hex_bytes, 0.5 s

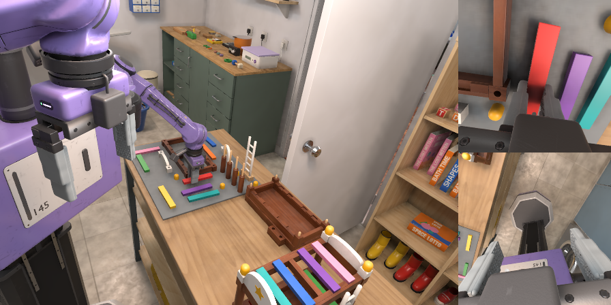R -151 249 325, 0 100 0, -43 0 -90, 94. L -73 758 968, 0 100 0, 48 0 -88, 21. Base. Camera 793, 5 54 84, 100 -10 0

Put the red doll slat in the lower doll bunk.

80080080080080080000084AC7E5AF8048027DCDF9800800800
